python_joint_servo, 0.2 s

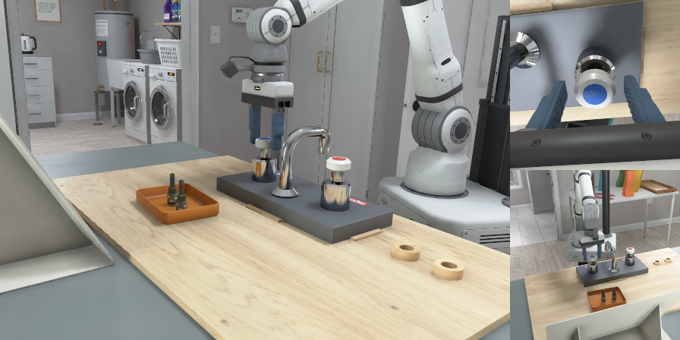R joints -14 17 104 0 60 -11, 534 115 924, 0 0 -100, 41 -91 0, 60. Torso joints 359. Camera 765 1055 1117, -21 -94 -26, -98 21 3
arm.servo_j([-0.238, 0.290, 1.811, 0.001, 1.044, -0.183])
arm.gripper.move(0.060)
torso.move(0.359)

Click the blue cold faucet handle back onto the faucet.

arm.servo_j([-0.238, 0.271, 1.782, 0.001, 1.092, -0.183])
